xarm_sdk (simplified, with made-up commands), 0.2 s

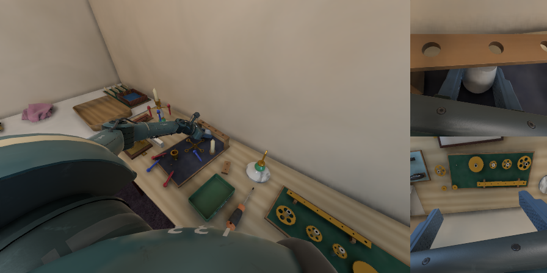R 363 -314 458, 0 0 -100, 0 100 0, 110. L 644 369 29, 71 -40 -58, -50 -86 -1, 39. Base. Head 32 42. Camera 100 45 577, 63 40 -67, 54 -84 0
right.set_servo_cartesian([363.5, -313.8, 458.5, -180.0, 0.0, 179.9])
right.set_gripper_position(850)
left.set_servo_cartesian([644.4, 369.0, 28.6, -178.7, -54.6, -31.3])
left.set_gripper_position(305)
base.move(0.0, 0.0, 0.0)
head.move(32.4, 42.0)

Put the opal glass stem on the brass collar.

left.set_servo_cartesian([644.3, 368.9, 28.5, -178.7, -54.6, -31.3])
left.set_gripper_position(224)
base.move(0.2, 0.0, 0.0)
